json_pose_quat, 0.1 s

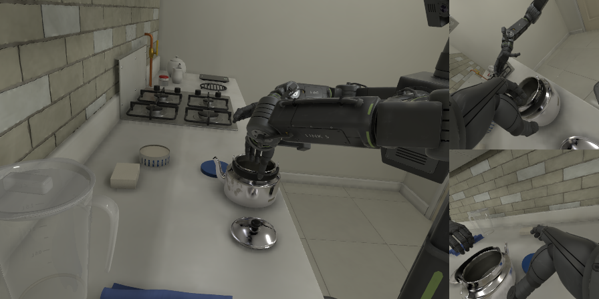R 459 199 1059, -51 64 -58, 73 67 10, 81, tips 13 -31 89, 18 110 90, 3 111 90, -11 111 88, -26 105 70. L 302 393 1038, 9 -13 -99, -59 79 -16, 47, tips 12 -10 104, 18 -69 105, 3 -69 105, -11 -69 102, -23 -71 92. Camera -47 971 1366, 58 -71 -40, -74 -67 12
{"right": {"position": [0.459, 0.199, 1.059], "rotation": [0.402, -0.337, -0.821, -0.225], "gripper": 0.081, "thumb": [0.013, -0.031, 0.089], "index": [0.018, 0.110, 0.090], "middle": [0.003, 0.111, 0.090], "ring": [-0.011, 0.111, 0.088], "little": [-0.026, 0.105, 0.070]}, "left": {"position": [0.302, 0.393, 1.038], "rotation": [0.023, -0.315, 0.946, -0.077], "gripper": 0.047, "thumb": [0.012, -0.010, 0.104], "index": [0.018, -0.069, 0.105], "middle": [0.003, -0.069, 0.105], "ring": [-0.011, -0.069, 0.102], "little": [-0.023, -0.071, 0.092]}}

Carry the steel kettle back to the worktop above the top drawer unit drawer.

{"right": {"thumb": [0.013, -0.032, 0.089], "index": [0.018, 0.109, 0.090], "middle": [0.003, 0.111, 0.091]}, "left": {"position": [0.326, 0.366, 1.050], "rotation": [0.038, -0.309, 0.943, -0.115], "thumb": [0.013, -0.009, 0.104], "middle": [0.004, -0.069, 0.105]}}
